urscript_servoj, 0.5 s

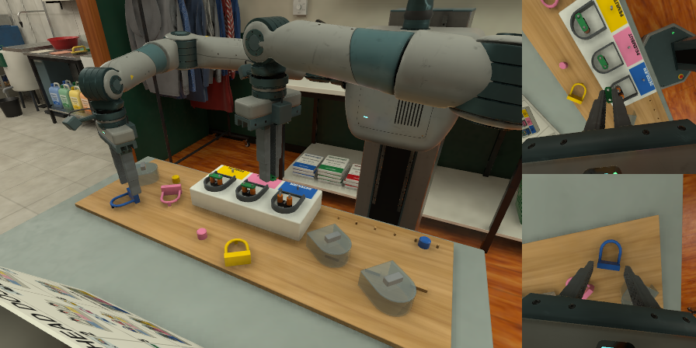R joints 102 61 -105 85 -84 86 36, 630 -502 910, 0 0 -100, -22 -97 0, 66. L joints 101 0 -85 92 -80 94 -10, 513 -137 1003, 1 -1 -100, -97 22 -1, 13. Torso joints 634. Camera 971 186 1327, -69 -52 -50, -59 81 -3
servoj([1.7857, 1.0670, -1.8358, 1.4813, -1.4651, 1.4965, 0.6233]) # right
rq_move(123) # right
servoj([1.7548, -0.0066, -1.4804, 1.6026, -1.4017, 1.6439, -0.1719]) # left
rq_move(228) # left
set_torso([0.634])

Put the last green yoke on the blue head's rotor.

servoj([1.7262, 0.0553, -1.5290, 1.7401, -1.4180, 1.5922, 0.2393]) # left
rq_move(242) # left
